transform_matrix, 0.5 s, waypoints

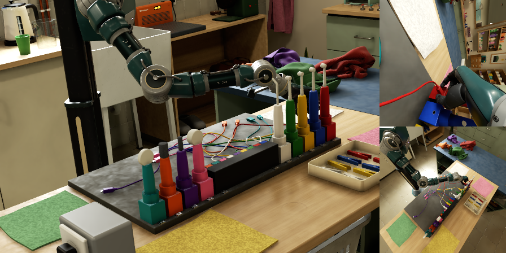R 723 -217 64, 47 -35 -81, 60 80 1, 10, tips 15 29 124, 15 64 125, 7 45 71, -10 40 65, -21 38 58. Base. Camera 688 -1990 710, -18 92 -34, 98 16 -8
matrix: -0.648 0.601 0.468 0.723 0.491 0.799 -0.346 -0.217 -0.582 0.006 -0.813 0.064; gripper: 0.010; thumb: 0.015 0.029 0.124; index: 0.015 0.064 0.125; middle: 0.007 0.045 0.071; ring: -0.010 0.040 0.065; little: -0.021 0.038 0.058
base: 0.000 0.000 0.000

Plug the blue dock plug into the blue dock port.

matrix: -0.713 0.475 0.516 0.662 0.390 0.880 -0.271 -0.217 -0.583 0.009 -0.813 0.124; index: 0.015 0.065 0.125; middle: 0.007 0.044 0.074; ring: -0.010 0.040 0.066; little: -0.021 0.039 0.059
